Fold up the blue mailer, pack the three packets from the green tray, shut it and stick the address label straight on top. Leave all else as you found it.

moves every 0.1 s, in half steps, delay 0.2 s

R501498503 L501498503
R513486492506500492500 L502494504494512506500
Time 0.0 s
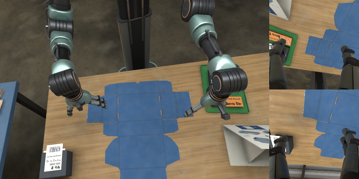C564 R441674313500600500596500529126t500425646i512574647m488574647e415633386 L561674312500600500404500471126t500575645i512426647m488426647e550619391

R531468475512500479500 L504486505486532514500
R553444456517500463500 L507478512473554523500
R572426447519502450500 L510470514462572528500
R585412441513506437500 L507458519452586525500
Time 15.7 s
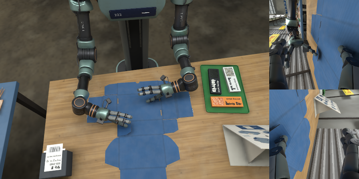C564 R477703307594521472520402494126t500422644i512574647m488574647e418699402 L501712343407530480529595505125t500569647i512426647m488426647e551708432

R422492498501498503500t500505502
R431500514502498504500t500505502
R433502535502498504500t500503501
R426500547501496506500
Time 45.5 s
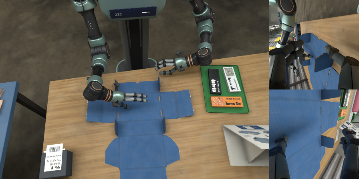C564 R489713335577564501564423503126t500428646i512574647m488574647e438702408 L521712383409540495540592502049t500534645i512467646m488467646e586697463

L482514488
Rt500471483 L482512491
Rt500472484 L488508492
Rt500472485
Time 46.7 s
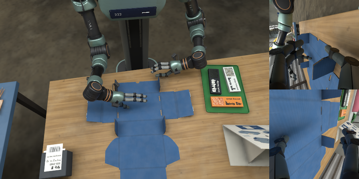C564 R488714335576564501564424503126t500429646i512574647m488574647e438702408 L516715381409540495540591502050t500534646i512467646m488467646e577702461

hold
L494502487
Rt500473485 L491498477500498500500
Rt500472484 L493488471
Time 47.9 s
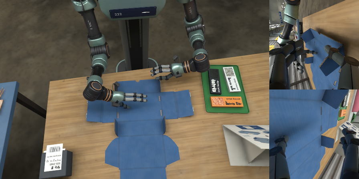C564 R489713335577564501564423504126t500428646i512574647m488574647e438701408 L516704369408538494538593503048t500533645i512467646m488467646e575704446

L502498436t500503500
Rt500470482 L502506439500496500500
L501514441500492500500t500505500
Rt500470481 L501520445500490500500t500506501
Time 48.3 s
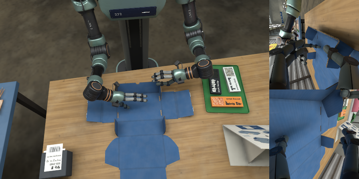C564 R489713335577564501564423503126t500428647i512574647m488574647e438701408 L517702357407537494537593503046t500531645i512467646m488467646e571704435

L502522451498490499500t500507501
L501520467500490500500t500508501
L500518478501492498500t500510501
Lt500511502
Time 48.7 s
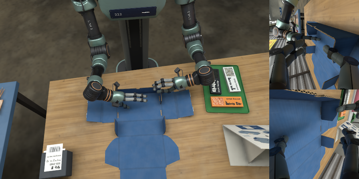C564 R489713335577564501564423503126t500428646i512574647m488574647e438702408 L517704348408537488537593504044t500529644i512467646m488467646e569704430

L499516490t500514502
Rt500471483 Lt500515502
Lt500516502
Rt500472484 Lt500517502
L499512494501500503500t500518502
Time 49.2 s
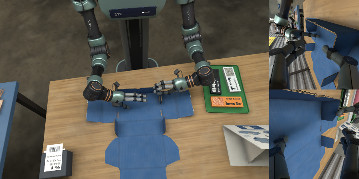C564 R489713335577564501564423504126t500428645i512574647m488574647e438702408 L518704347409538485538593506044t500528645i512467646m488467646e568704430

Rt500473485 L499496509499506509500t500519501
L497480527499512516500t500519501
Rt500473485 L495472540501512517500t500517500
Rt500473485 L495468540501510513500
Rt500473486 L499464509502500501500t500508500
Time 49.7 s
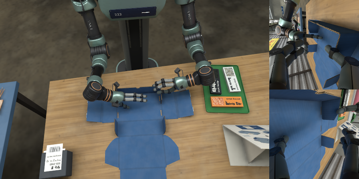C564 R488714335577564501564423503126t500429646i512574647m488574647e438702408 L517700350406532489532595503053t500538646i512467646m488467646e571704433

L502462468501492491500t500502500
L503478423502490487500t500494500
L505498392502492489500t500488500
L504508375502494489500t500488500
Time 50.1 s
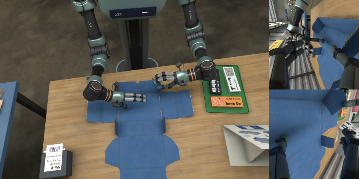C564 R488714335576564501564424503126t500429647i512574647m488574647e438702408 L517693350406533488533594504063t500548646i512467646m488467646e572702428

L506510369502494489500
Rt500472484 L505510371503494488500
L505512374503492488500
L504514375502492487500
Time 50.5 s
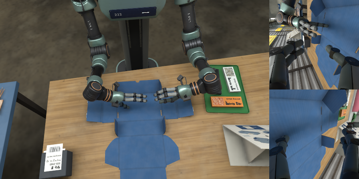C564 R488714335576565501565424503126t500429647i512574647m488574647e438702408 L519694325409539485539592507051t500535646i512467646m488467646e564694405

Rt500471483 L505520381502492487500
L501536397500494486500
Rt500470483 L500554421501494484500
L498564456502494487500
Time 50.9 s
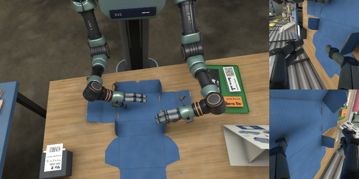C564 R488714335576565501565424503126t500429646i512574647m488574647e438702408 L520697301413547483546588510050t500535646i512467646m488467646e559678387

L499566480
L499566497
L499556502
L499536502
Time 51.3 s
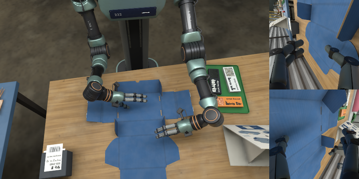C564 R488714335576564501564424503126t500429647i512574647m488574647e438702408 L520710294417552481551585512050t500535646i512467646m488467646e557673382

hold
Rt500470482
hold
hold
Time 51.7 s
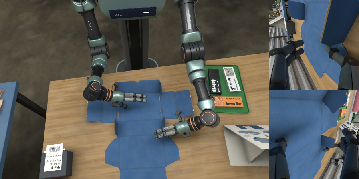C564 R488714335576564501564424503126t500429646i512574647m488574647e438702408 L520715294417553481551585512050t500535646i512467646m488467646e557673383

hold
hold
L498502499
hold
Rt500471483
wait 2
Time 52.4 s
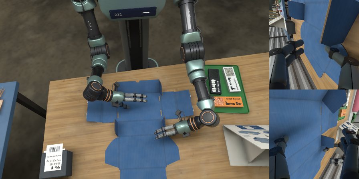C564 R488714335576564501564423503126t500428646i512574647m488574647e438702408 L520715294417553481551585512050t500535646i512467646m488467646e557674383

L497500505501504498500
Rt500471484 L494498516501508498500
Rt500472484 L494488520500508500500
Rt500472484 L496480521502506501500
Rt500472484 L499472523499504504500
L499468531500502507500
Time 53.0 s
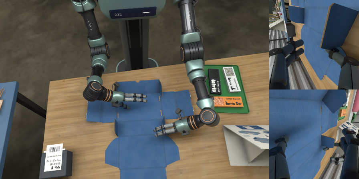C564 R488714335576564501564424503126t500429646i512574647m488574647e438702408 L519714298417553484552585509050t500535646i512467646m488467646e557677385

L498468539501502510500t500499499
Rt500472485 L498470547501500513500
L501476553500500514500
L500486558501500517500
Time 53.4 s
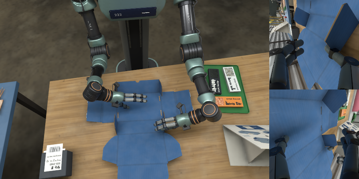C564 R488714334576565502564424502126t500429647i512574647m488574647e438702408 L519706304414549485548587507048t500533645i512467646m488467646e559685392

L500494558501498517500t500503500
Rt500471483 L499502555501496513500t500504501
L498510554503496507500t500506501
L496516553502496504500t500507501
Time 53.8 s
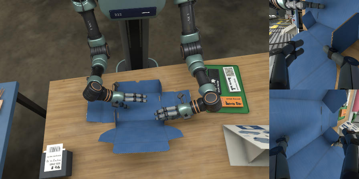C564 R488714335576565501564424503126t500429647i512574647m488574647e438702408 L519702315410539483539592506045t500530644i512467646m488467646e562693404

Rt500470483 L496524545
L496528535t500509502
L497528522t500510502
L498528513t500511502
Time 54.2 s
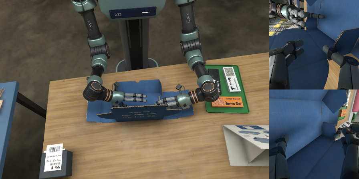C564 R488714335577564501564423503126t500429647i512574647m488574647e438702408 L519704326409538481537593506045t500530644i512467646m488467646e564699414

L499528504t500515502
Lt500518502
Lt500521502
Lt500523502
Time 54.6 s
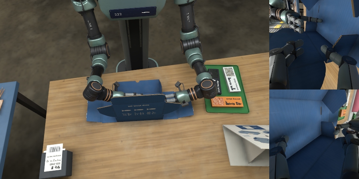C564 R488713335577564501564423503126t500428647i512574647m488574647e438701408 L519705328409537481537593505040t500525644i512467646m488467646e564700416

Rt500470482 Lt500525502
Lt500526502
Lt500528501
Lt500529501
R496534502t500487493i500496500m500496500 Lt500530501
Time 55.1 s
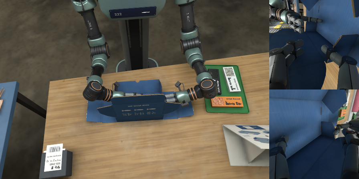C564 R488713335577564501564423503126t500428646i512574647m488574647e438702408 L518704328409537481537593505042t500526644i512467646m488467646e564700415

R492508502505500489500t500505498i500488500m500488500 L500528500t500531500
R484476502504500486500t500508499i500488500m500488500 Lt500531500
R481436499504500483500t500509500i500489500m500489500 Lt500533500
R474408499503502481500t500509500i500489499m500489499 Lt500534499
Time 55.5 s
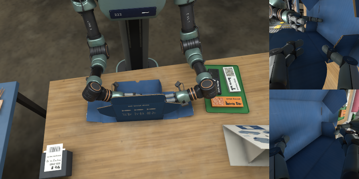C564 R487713335579562502562421502114t500432645i512563647m488563647e436702408 L518704328409538481537593506043t500528645i512467646m488467646e564700416

R458404498513504473500t500507500i500489500m500489500 Lt500534499
R440404496521504466500t500506500i500489500m500489500 Lt500535499
R436418496522504467500t500507500i500488500m500488500
R445438497520506470500t500508500i500488500m500488500 Lt500535498
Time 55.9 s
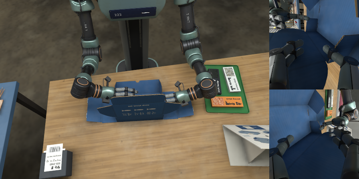C564 R479693335588548505548412494091t500443646i512550647m488550647e423700403 L518704328409538481537593506046t500530645i512467646m488467646e564700416

R471466497512504482500t500509500i500488500m500488500 Lt500536498
R489488498t500509500i500488500m500488500
Rt500509500i500494500m500494500 Lt500536498
Rt500509500i500495500m500495500
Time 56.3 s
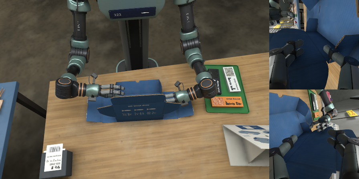C564 R471684335594535506535408485066t500453646i512536647m488536647e412698402 L518703328410538481538592506047t500532645i512467646m488467646e564700416

Rt500510500i500496500m500496500
Rt500504500i500499500m500499500 Lt500537498
Rt500507499i500493499m500493499
R504504498t500503500i500499500m500499500
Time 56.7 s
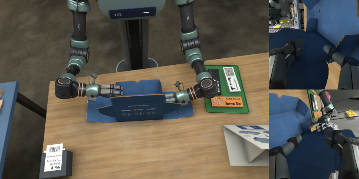C564 R471684335594535506535408485051t500463646i512531647m488531647e411698402 L518703328409538481538592505047t500532645i512467646m488467646e564700416

Rt500505500 Lt500537497
Rt500507499i500496499m500496499
Rt500514497i500490498m500490498
Rt500500501i500501500m500501500 Lt500536497
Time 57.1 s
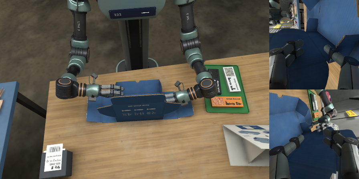C564 R472684335594535506535408485043t500469645i512529647m488529647e412698402 L518703328409538481538592505048t500533645i512467646m488467646e564700415

Rt500496501 L504536501
L505536496 B498500500
L506536492 B496500500
L504536486 B493500500
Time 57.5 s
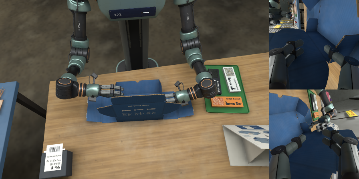C564 R472684335594535506535408485042t500470645i512529646m488529646e412698403 L518703328409538481538593506048t500533645i512467646m488467646e564700415

L505536482 B491500500
L506536477 B489500500
L506536477 B488500500
L506536473 B487500500
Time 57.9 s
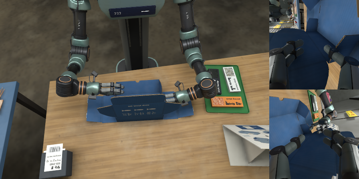C564 R471684339594535506535408485043t500469645i512529646m488529646e412698406 L518703328409538481538593506048t500533645i512467646m488467646e563698416

L506536470t500535497 B485500500
L507536468 B484500501
L506538466 B483500501
L507536468 B484500500
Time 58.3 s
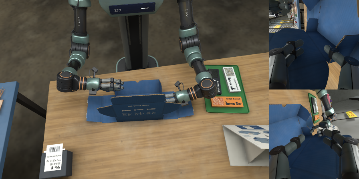C564 R471684345594535506535408485043t500469645i512529646m488529646e411698412 L518703328409538481537593506048t500533645i512467646m488467646e562695416

L508536467 B483500500
L507538468 B483500500
L507538471 B485500500
L506538473 B486500500
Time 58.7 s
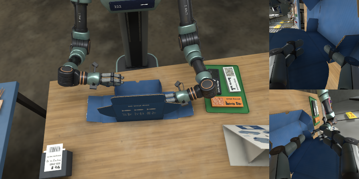C564 R471684352594535506535408485043t500469645i512529646m488529646e411698419 L518703328409538481537593506048t500533645i512467646m488467646e560691417

L506538473 B486499501
L506538477 B488499501
L505538482 B490500500
L506538487 B492500500
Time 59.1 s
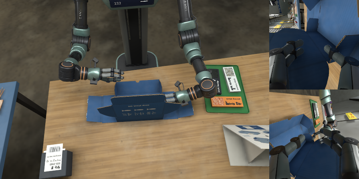C564 R470684357594535506535408485043t500469645i512529646m488529646e410698424 L518703328409538481537593506049t500533645i512467646m488467646e559686417

L507538490 B494500500
L506538494 B496500500
hold
Lt500533498
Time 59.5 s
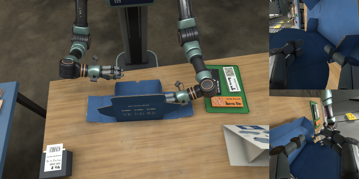C564 R470684360594535506535408485043t500469645i512529646m488529646e410698427 L518703328409538481537593505049t500534645i512467646m488467646e559684417

hold
hold
hold
R495520489525502495500 L502502497500500500500
R486542481549504492500
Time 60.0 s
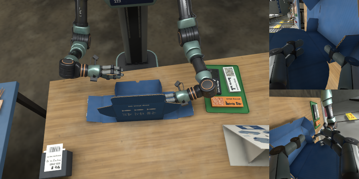C564 R470684360594535506535408485043t500469645i512529646m488529646e410698427 L518703328409538481537593506049t500534645i512467646m488467646e559684417

R480560479563504489500 Lt500527497
R482564488561502488500 Lt500518498
R489562505543500493500 Lt500515498
R498554513523496498500 Lt500512499
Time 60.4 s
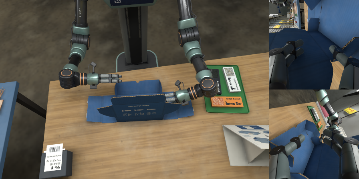C564 R467694357596523516528418450043t500469645i512530646m488530646e410697425 L518701327410539481538592505062t500547646i512467646m488467646e559684417

R504538498511498502500 Lt500509499
R504524472511500502500 Lt500507500
R503514449517504504500 Lt500506500
R503512442524506507500 Lt500505501
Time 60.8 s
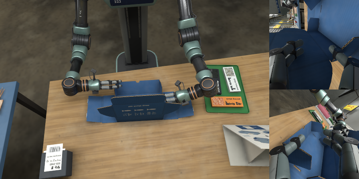C564 R467703356596520520528425440043t500469645i512530646m488530646e411696424 L518701327410539481538592505059t500544646i512467646m488467646e559684417

R502518439534514506500 Lt500504501
R500526440543520504500t500497501 Lt500503501
R496532445548524503500t500495501 Lt500504500
R496534452548524503500t500493501 Lt500504500
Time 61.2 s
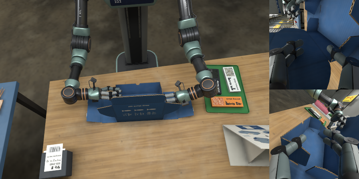C564 R467705344597519516524442423039t500474645i512530646m488530646e414689413 L518702327410538481538592506054t500539646i512467646m488467646e559684417

R496536463549524502500t500492501 Lt500504500
R495534475546520499500t500492501 Lt500504500
R495532489537514498500t500492501 Lt500504500
R497534498527508499500t500493501 Lt500503500
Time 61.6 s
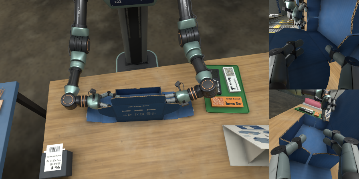C564 R466709335598515508512472405041t500471645i512530646m488530646e415684408 L518702327410538481538592506052t500537646i512467646m488467646e559684417

R499536502517504499500t500494501
R499538504507502500500 Lt500503500
R498536506502502501500t500495501 Lt500502500
hold
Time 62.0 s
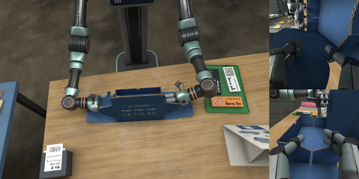C564 R466711334599513507509486401045t500468645i512530646m488529646e415681406 L518703328409538481538593505051t500536646i512467646m488467646e559684417

Rm500501500
Rt500496501 Lt500502500
L502502497t500501500
Rt500497501 L516488506504500501500
L534472513507500500500
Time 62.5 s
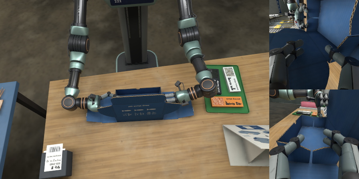C564 R466711334599514507509486401045t500467646i512530646m488529646e415681405 L518703328409538481537593505051t500536645i512467646m488467646e559684417

L563472525505500496500t500499500
Rt500498500 L580490539503500495500t500498500
Rt500498500m500502501 L573520556499500512500
L546544564494500530500
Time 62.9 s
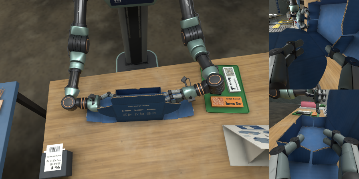C564 R466711334599514507509486401045t500467646i512530646m488529646e415681405 L530698334410540482540591508051t500535645i512467646m488467646e567685421

Rt500498500 L503554550495500533500
Rt500498500 L468546527496500524500
L452528507497500512500
Rt500498501 L457512500
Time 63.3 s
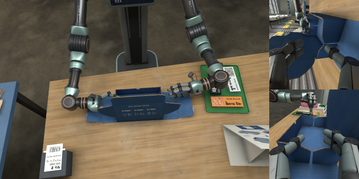C564 R466711334599514507509486401044t500469645i512530646m488531647e415681405 L533707344405522480522597505050t500535645i512467646m488467646e571692432

L476500496
L498498496
Rm500500499 L532494495502500497500
L563492496504500493500
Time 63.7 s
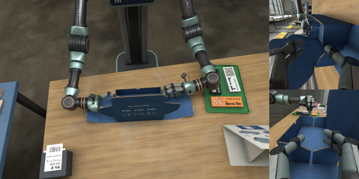C564 R466711334599514507509486401044t500469646i512530646m488531647e415681406 L527707344404521480520598504050t500535645i512467646m488467646e568694433

L587494493504498483500
L600500487506498473500
L609504484508498467500
L605508483508498467500
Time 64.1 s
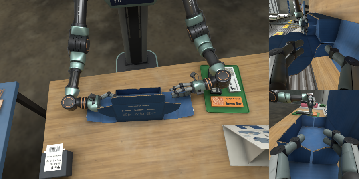C564 R466711334599514507509486401044t500469646i512530646m488530646e415681405 L544706344407532480531595507050t500535645i512467646m488467646e577689431

L594522486507496468500
L575540488507498471500
Rt500499500m500500501 L542560492507498478500
L511568495504500486500
